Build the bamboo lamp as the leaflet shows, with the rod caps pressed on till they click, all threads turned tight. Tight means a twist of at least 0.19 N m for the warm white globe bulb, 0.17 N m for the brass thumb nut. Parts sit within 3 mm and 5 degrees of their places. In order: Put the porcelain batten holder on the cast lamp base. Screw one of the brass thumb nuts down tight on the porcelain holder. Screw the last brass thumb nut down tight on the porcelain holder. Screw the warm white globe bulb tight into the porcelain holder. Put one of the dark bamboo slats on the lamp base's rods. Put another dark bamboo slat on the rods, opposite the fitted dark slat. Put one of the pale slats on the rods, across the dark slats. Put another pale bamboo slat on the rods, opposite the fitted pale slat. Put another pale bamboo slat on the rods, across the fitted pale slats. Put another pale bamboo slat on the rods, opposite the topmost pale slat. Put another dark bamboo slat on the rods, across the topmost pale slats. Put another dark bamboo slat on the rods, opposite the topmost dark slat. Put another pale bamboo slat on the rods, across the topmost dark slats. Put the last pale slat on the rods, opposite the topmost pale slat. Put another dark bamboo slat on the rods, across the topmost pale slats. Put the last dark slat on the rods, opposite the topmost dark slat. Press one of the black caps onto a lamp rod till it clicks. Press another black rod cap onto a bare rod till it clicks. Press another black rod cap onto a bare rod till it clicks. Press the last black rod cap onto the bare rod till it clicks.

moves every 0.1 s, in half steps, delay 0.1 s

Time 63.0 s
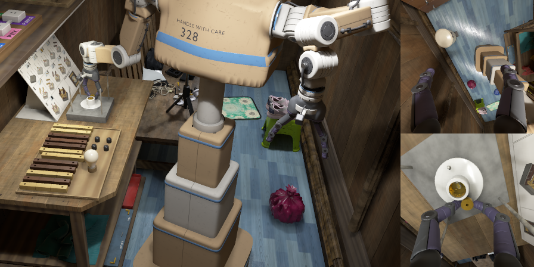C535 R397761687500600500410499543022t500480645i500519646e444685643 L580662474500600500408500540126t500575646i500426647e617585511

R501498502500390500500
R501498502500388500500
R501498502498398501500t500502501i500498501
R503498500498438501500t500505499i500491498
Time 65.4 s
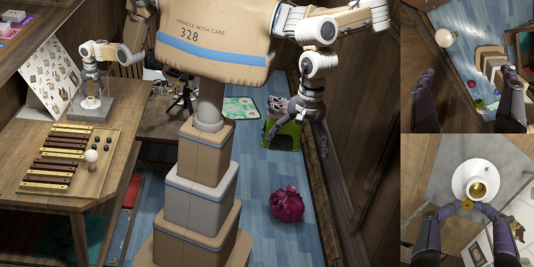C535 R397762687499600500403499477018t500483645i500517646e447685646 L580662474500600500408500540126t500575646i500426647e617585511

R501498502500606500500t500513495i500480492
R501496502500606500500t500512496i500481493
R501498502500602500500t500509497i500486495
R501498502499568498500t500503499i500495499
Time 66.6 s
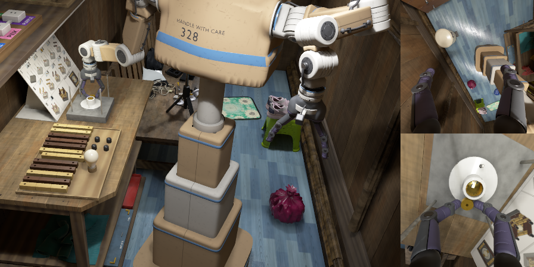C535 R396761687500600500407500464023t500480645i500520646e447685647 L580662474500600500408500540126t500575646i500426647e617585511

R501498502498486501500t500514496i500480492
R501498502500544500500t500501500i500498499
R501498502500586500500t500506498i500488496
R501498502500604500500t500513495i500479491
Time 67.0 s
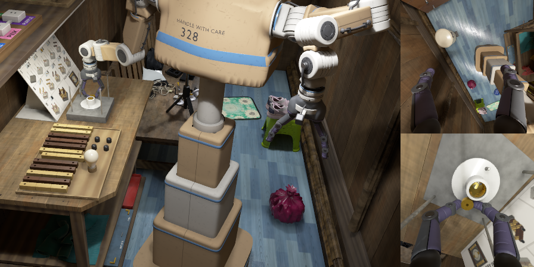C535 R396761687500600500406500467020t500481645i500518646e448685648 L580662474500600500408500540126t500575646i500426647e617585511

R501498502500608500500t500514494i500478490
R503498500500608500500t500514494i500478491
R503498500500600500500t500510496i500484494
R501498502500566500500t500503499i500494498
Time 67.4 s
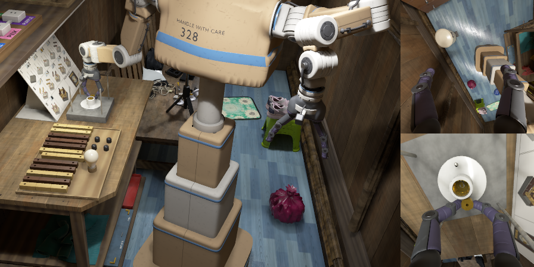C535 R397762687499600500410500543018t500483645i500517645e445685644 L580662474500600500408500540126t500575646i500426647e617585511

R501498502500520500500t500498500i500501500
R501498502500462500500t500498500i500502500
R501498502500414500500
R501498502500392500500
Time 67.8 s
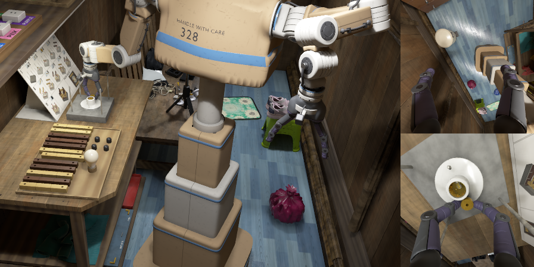C535 R397762687500600500410500543023t500480645i500519646e445685643 L580662474500600500408500540126t500575646i500426647e617585511

R501498502500386500500
R501498502500388500500e509500513
R501498502500396500500t500499500i500501500
R503498500498436501500
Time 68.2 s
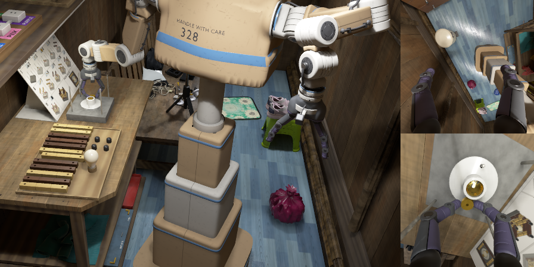C535 R396762687500600500407500464023t500480645i500520646e447685647 L580662474500600500408500540126t500575646i500426647e617585511

hold
hold
R500498500500500500500
hold
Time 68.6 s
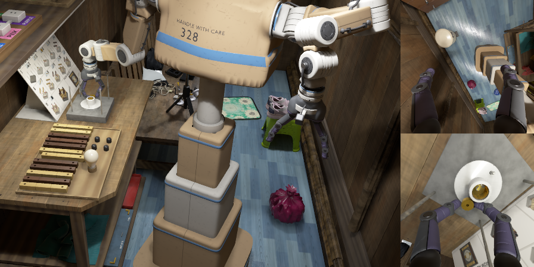C535 R397762687500600500416500446025t500479645i500521646e448685648 L580662474500600500408500540126t500575646i500426647e617585511

hold
R502498503500504500500t500503501i500497501
R502498503500512500500t500502500i500495499
R501498502500548500500t500502501i500498501
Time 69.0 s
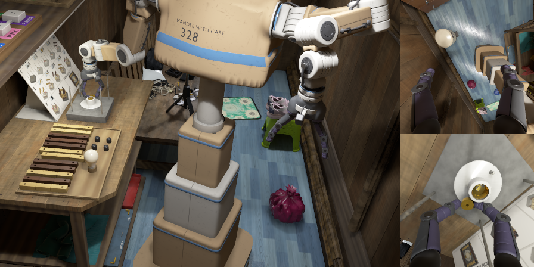C535 R397761687500600500415500448023t500480646i500520646e448685648 L580662474500600500408500540126t500575646i500426647e617585511

R501498502498584501500t500505498i500491497
R501498502500604500500t500512495i500481492
R500498500500608500500t500514494i500477490
R501498502500608500500t500511496i500481492
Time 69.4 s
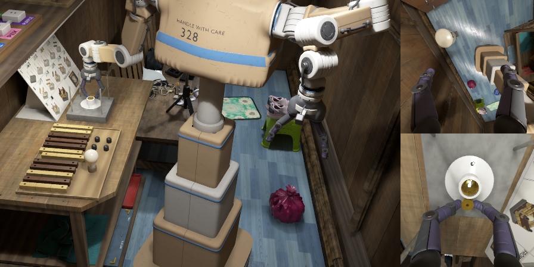C535 R397762687500600500400500506018t500483645i500517646e446685645 L580662474500600500408500540126t500575646i500426647e617585511

R501498502500602500500t500509497i500485495
R501498502502566499500t500503499i500495499
R501498502502520499500t500499500i500501500
R501498502500460500500t500498500i500502500
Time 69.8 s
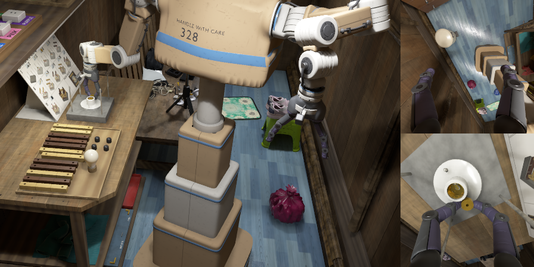C535 R397762687499600500420500560019t500482645i500518646e444685642 L580662474500600500408500540126t500575646i500426647e617585511

R501498502500414500500
R501498502500392500500
R501498502500390500500
R501498502500390500500
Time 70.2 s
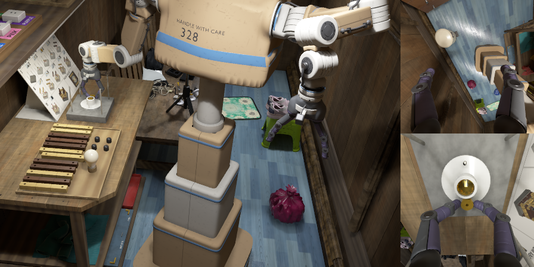C535 R396762687500600500400500503023t500480645i500520646e446685644 L580662474500600500408500540126t500575646i500426647e617585511

R501498502498398501500t500499501i500501501
R501498502498436501500t500503499i500493498
R502498503498488501500t500511496i500483493
R501498502498544501500t500518493i500473488
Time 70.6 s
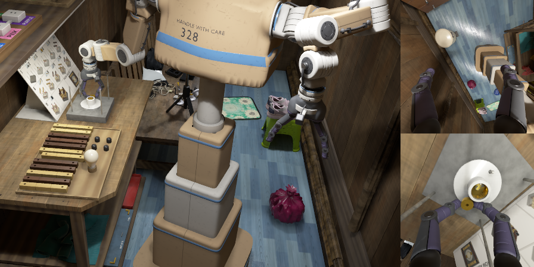C535 R396762687500600500415500448021t500480645i500519646e448685648 L580662474500600500408500540126t500575646i500426647e617585511

R501498502500586500500t500517493i500473488
R501496502500604500500t500517493
R501496502500610500500i500476489
R501498502500608500500t500515494i500477490
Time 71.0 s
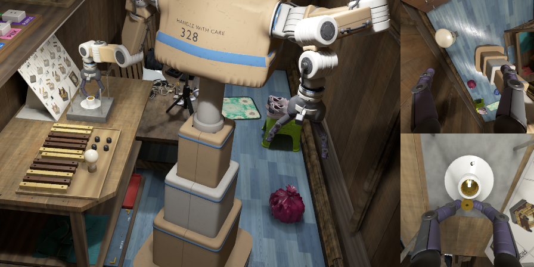C535 R396762687499600500400499506018t500482645i500517645e447685645 L580662474500600500408500540126t500575646i500426647e617585511

R501498502500600500500t500511496i500483493
R501496502500566500500t500504499i500494498
R501496502500522500500t500499500i500501500
R501498502500462500500t500498500i500502500
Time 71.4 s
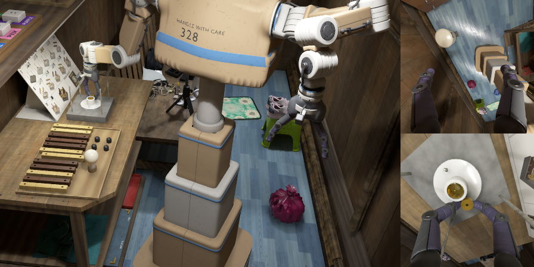C535 R396762687499600500420500560020t500481645i500518646e444685642 L580662474500600500408500540126t500575646i500426647e617585511

R501498502502414499500
R503498500502392499500
R503498500500390500500
R501498502498388501500
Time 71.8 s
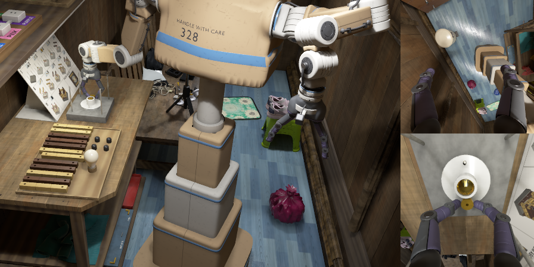C535 R397761687500600501400500505024t500479645i500520646e446685644 L580662474500600500408500540126t500575646i500426647e617585511

R501498502498394501500t500502501i500502501
R501498502498438501500t500505499i500491498
R501498502498488501500t500513495i500480492
R501498502498544501500t500518492i500473488
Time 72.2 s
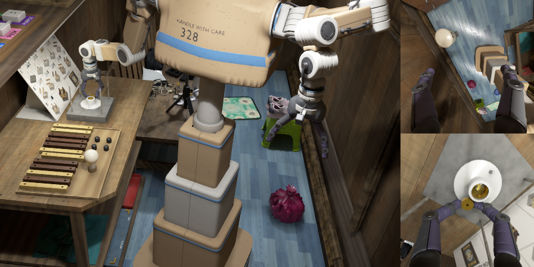C535 R397762687500600500415500448020t500482645i500518646e448685648 L580662474500600500408500540126t500575646i500426647e617585511

R501498502500586500500t500515494i500477490
R501498502500604500500i500478491
R501498502500608500500t500513495i500480492
R501498502500608500500t500512495i500481492
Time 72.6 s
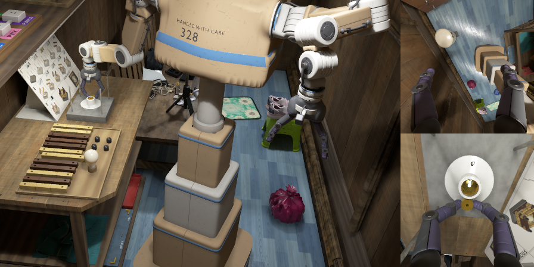C535 R397762687499600500401499515017t500483645i500517645e446685644 L580662474500600500408500540126t500575646i500426647e617585511

R501498502500602500500t500509497i500486495
R501498502500568500500t500503499i500495499
R501498502500520500500t500499500i500501500
R501498502500462500500t500498500i500502500
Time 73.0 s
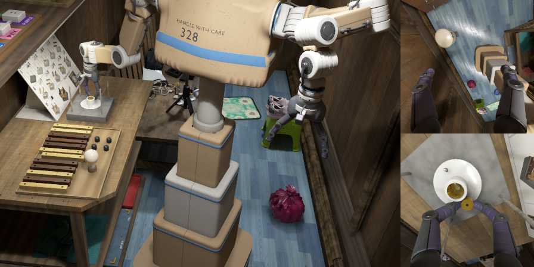C535 R396762687499600500420499560019t500482645i500518646e444685642 L580662474500600500408500540126t500575646i500426647e617585511

R501498502502414499500
R501498502502392499500
R501498502500386500500
R503498500498388501500
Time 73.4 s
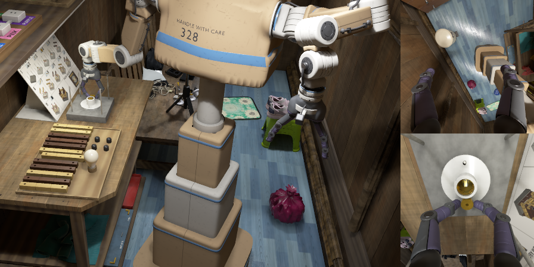C535 R396762687500600501400500504023t500480645i500520646e446685645 L580662474500600500408500540126t500575646i500426647e617585511

R501498502498398501500t500500501i500501501
R501498502498438501500t500504499i500493498
R501498502500486500500t500512496i500482493
R501498502500544500500t500519492i500472487
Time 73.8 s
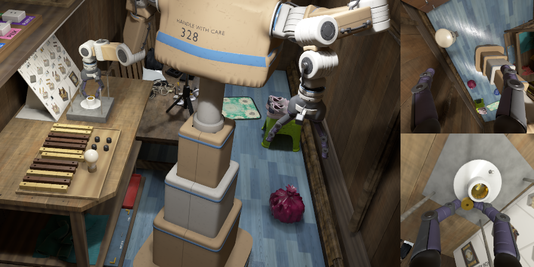C535 R397762687500600500414500449020t500481645i500518646e448685648 L580662474500600500408500540126t500575646i500426647e617585511

R501498502498584501500t500517493i500474489
R501498502498604501500i500476490
R501498502500610500500t500515494i500478491
R501498502499610498500t500514494i500479491
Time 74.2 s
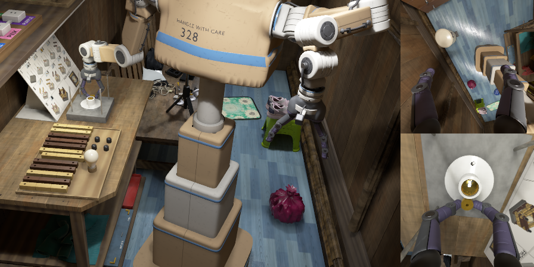C535 R396762687499600500400499506018t500482645i500517646e447685645 L580662474500600500408500540126t500575646i500426647e617585511

R501498502500600500500t500510496i500484494
R501498502500568500500t500503499i500494498
R501498502502520499500t500499500i500501500
R501498502502460499500t500498500i500502500
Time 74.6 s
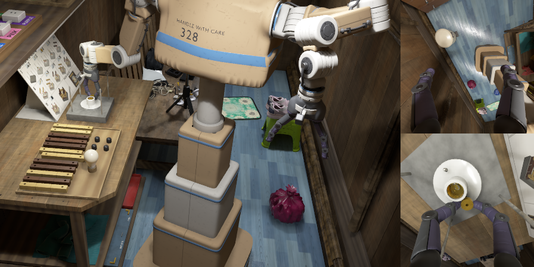C535 R396762687499600500420500560020t500481645i500518646e444685642 L580662474500600500408500540126t500575646i500426647e617585511

R503498500500414500500
R501498502500392500500
R501498502500388500500
R501498502500388500500
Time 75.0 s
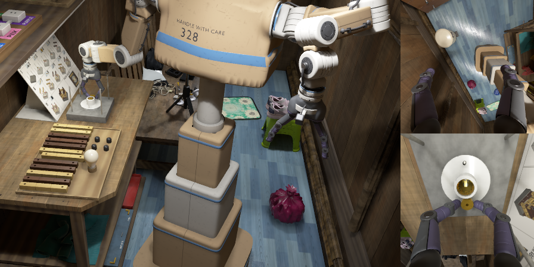C535 R396762687500600500400500504024t500479645i500520646e446685645 L580662474500600500408500540126t500575646i500426647e617585511

R501498502498398501500t500502501i500498501
R503498500498438501500t500505499i500491498e502498506
R501498502498486501500t500513495i500480492
R501498502498544501500t500517493i500474488
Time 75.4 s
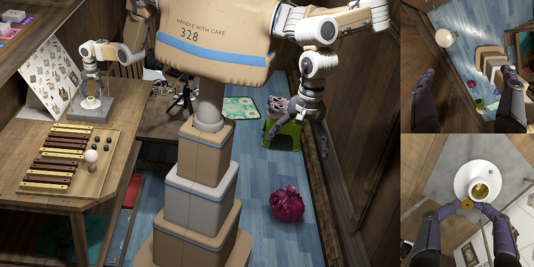C535 R397762687500600500415500448020t500481645i500518646e448685648 L580662474500600500408500540126t500575646i500426647e617585511

R501498502500586500500t500513495i500479491
R503496500500604500500i500481492
R503496500500608500500t500511496i500482493
R501498502500610500500i500483493
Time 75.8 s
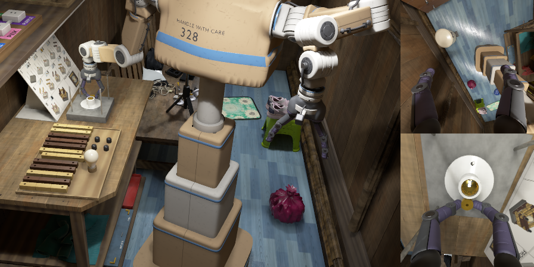C535 R397762687499600500401499515018t500483645i500517646e446685644 L580662474500600500408500540126t500575646i500426647e617585511

R501498502499602498500t500508497i500487495
R501496502500564500500t500503499i500496499
R501496502500522500500t500499500i500501500
R501498502502462499500t500498500i500502500
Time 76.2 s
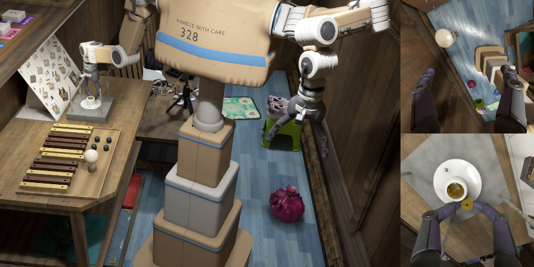C535 R397762687499600500420500560019t500482645i500518646e444685642 L580662474500600500408500540126t500575646i500426647e617585511

R501498502502414499500
R501498502500392500500
R501498502498388501500
R503498500498390501500
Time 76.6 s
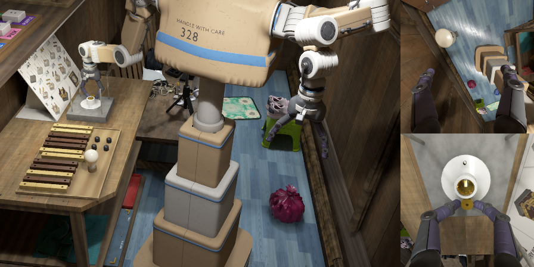C535 R396762687500600500400500504023t500480645i500520646e446685644 L580662474500600500408500540126t500575646i500426647e617585511

R501498502500396500500t500499500i500501500
R501498502498434501500i500502500
R501498502498474501500
hold
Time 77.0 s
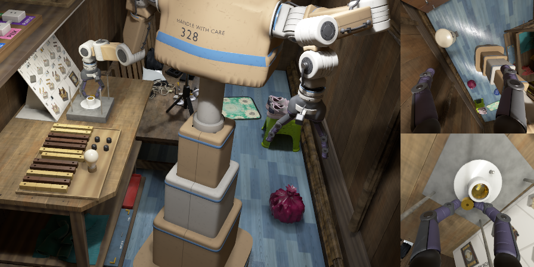C535 R397762687500600500415500447025t500479645i500521646e448685648 L580662474500600500408500540126t500575646i500426647e617585511

hold
R501498502500504500500t500503501i500496501
R501498502500512500500t500503499i500494498
R501498502500548500500t500502500i500497500
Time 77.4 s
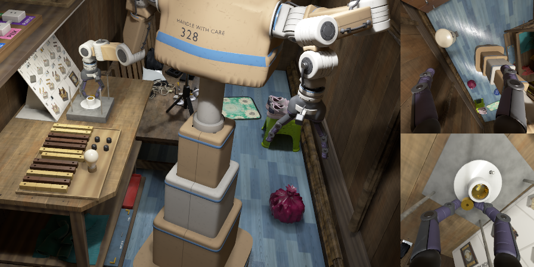C535 R397762687500600500415500448023t500480646i500520647e448685648 L580662474500600500408500540126t500575646i500426647e617585511

R501498502500586500500t500505498i500492497
R501498502500604500500t500512496i500482493
R501498502500608500500t500517493i500475489
R501498502500608500500t500515494i500477490
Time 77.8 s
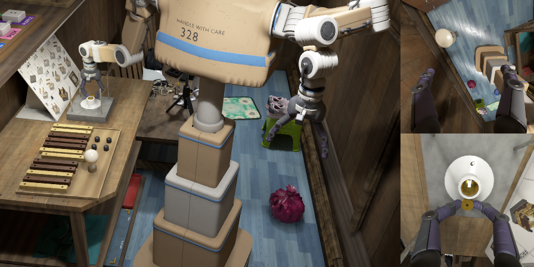C535 R397762687500600500400500506018t500482645i500517646e447685645 L580662474500600500408500540126t500575646i500426647e617585511

R501498502500600500500t500511496i500483494
R501496502500564500500t500504499i500494498
R501498502500520500500t500499500i500501500
R501498502502460499500t500498500i500502500
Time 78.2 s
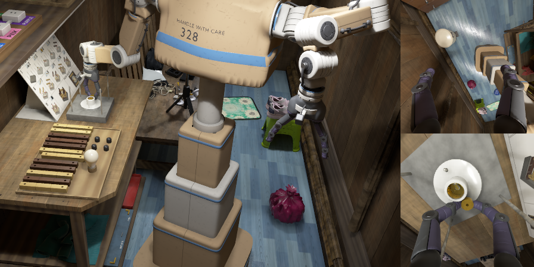C535 R397762687499600499420500560019t500482645i500518646e444685642 L580662474500600500408500540126t500575646i500426647e617585511

R501498502502414499500
R501498502500392500500
R501498502498388501500
R501498502498390501500
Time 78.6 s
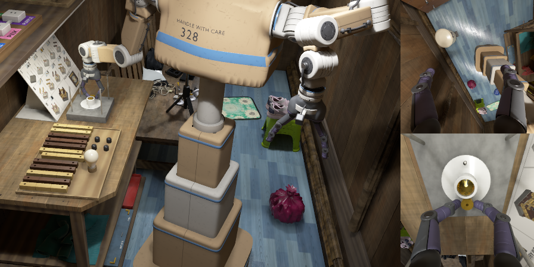C535 R396762687500600500400500504023t500480645i500520646e446685645 L580662474500600500408500540126t500575646i500426647e617585511

R501498502500396500500t500499501i500501501
R501498502500436500500t500504499i500493498
R503498500498486501500t500512496i500482494
R501498502498544501500t500519492i500472487
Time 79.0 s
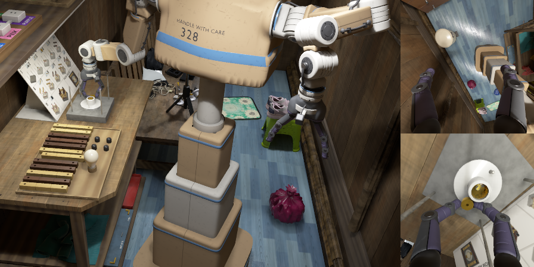C535 R396762687500600501415500448021t500481645i500519646e448685649 L580662474500600500408500540126t500575646i500426647e617585511

R501498502498586501500t500517493i500475488
R501498502500606500500t500516494i500476490
R501498502500608500500t500514494i500479491
R501498502500606500500t500513495i500480492
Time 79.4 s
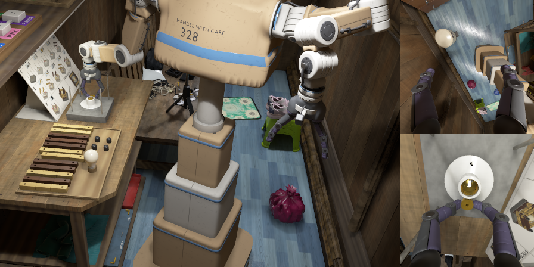C535 R397762687500600500400500506018t500482645i500517646e447685645 L580662474500600500408500540126t500575646i500426647e617585511

R501498502500602500500t500510497i500485495
R501498502500566500500t500503499i500495499
R501498502500518500500t500499500i500501500
R501498502502460499500t500498500i500502500
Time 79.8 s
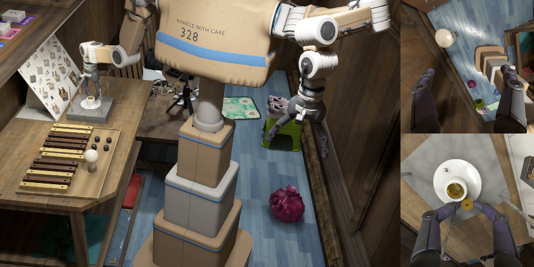C535 R397762687499600499420500560020t500481646i500518646e444685643 L580662474500600500408500540126t500575646i500426647e617585511

R501498502502414499500
R501498502500392500500
R501498502498390501500i500501500
R501498502498390501500
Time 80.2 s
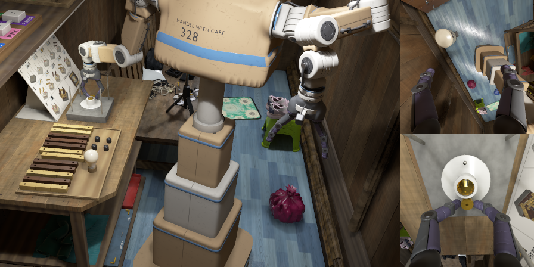C535 R396762687500600500400500504024t500479646i500520646e446685645 L580662474500600500408500540126t500575646i500426647e617585511

R501498502500398500500t500499500
R503498500500436500500t500506498i500490497
R503498500498486501500t500514495i500479492
R501498502498544501500t500502500i500497499
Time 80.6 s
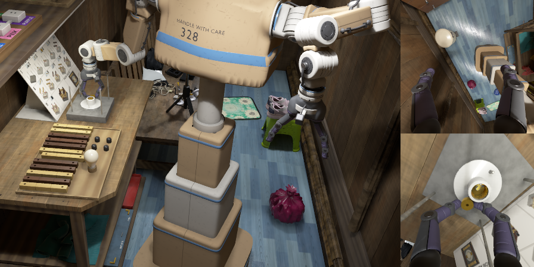C535 R397762687500600500414500449019t500482645i500517646e448685649 L580662474500600500408500540126t500575646i500426647e617585511

R501498502498586501500t500507498i500487496
R501498502500606500500t500514494i500478490
R501498502500608500500t500515494i500477490
R501498502500606500500
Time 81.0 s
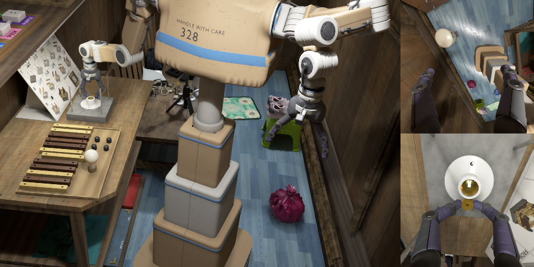C535 R397762687500600500400500507017t500483645i500517645e447685646 L580662474500600500408500540126t500575646i500426647e617585511

R501498502500600500500t500510497i500483494
R501498502500568500500t500503499i500494498e484498487
R501498502502520499500t500499500i500501500
R501498502502460499500t500498500i500502500
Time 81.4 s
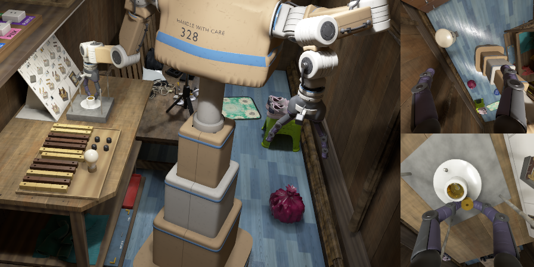C535 R396762687499600500420499560019t500482645i500517646e444685642 L580662474500600500408500540126t500575646i500426647e617585511

R501498502500414500500
R501498502500392500500
R501498502500388500500
R501498502500390500500t500501499
